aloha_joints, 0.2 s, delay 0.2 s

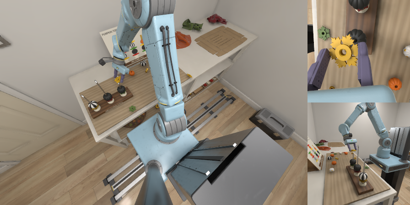R joints 17 28 19 113 13 62 38, 489 82 205, -14 53 -84, 97 26 0, 47. Torso joints 555. Camera -8 148 702, 37 -27 -89, -58 -81 0
[0.292, 0.495, 0.325, 1.967, 0.222, 1.087, 0.664, 0.65, 0.555]

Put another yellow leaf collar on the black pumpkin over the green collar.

[0.267, 0.514, 0.327, 1.963, 0.242, 1.055, 0.683, 0.55, 0.555]
